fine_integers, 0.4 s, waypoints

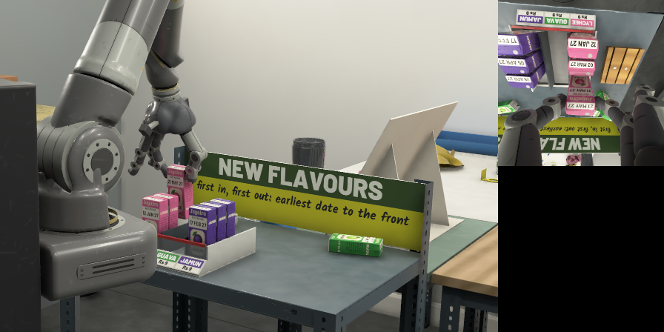R 503 374 181, 25 12 -96, -32 95 3, 44, tips 0 -36 176, 30 104 173, 0 31 178, -30 95 176. Base. Camera -526 -1129 560, 62 76 -20, 78 -63 3
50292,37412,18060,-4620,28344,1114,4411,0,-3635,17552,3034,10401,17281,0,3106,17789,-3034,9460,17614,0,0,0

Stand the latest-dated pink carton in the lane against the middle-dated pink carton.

49588,37163,14421,-4801,29185,1025,2918,0,-2226,17187,3034,10812,17026,0,1113,17193,-3034,9501,17577,-13,0,0
